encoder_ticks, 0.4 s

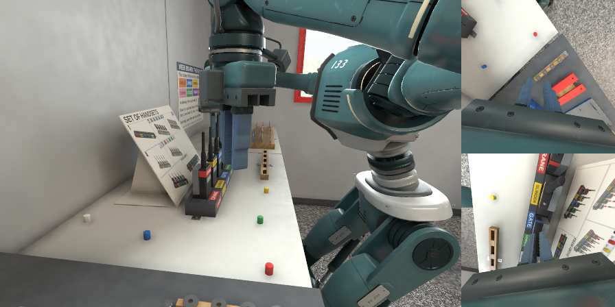R joints 96 31 -90 99 -83 92 -49, 453 -99 191, -1 0 -100, 89 46 -1, 7. L joints 115 87 -94 120 101 -107 68, 329 395 252, 0 0 -100, -57 82 0, 22. Torso joints 339. Base. Camera 289 727 346, 13 -96 -26, -99 -14 2
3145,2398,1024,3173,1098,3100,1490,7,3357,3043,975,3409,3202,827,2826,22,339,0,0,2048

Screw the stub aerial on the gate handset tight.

3152,2398,1008,3173,1100,3089,2113,0,3353,3045,972,3412,3198,833,2825,22,342,0,0,2048
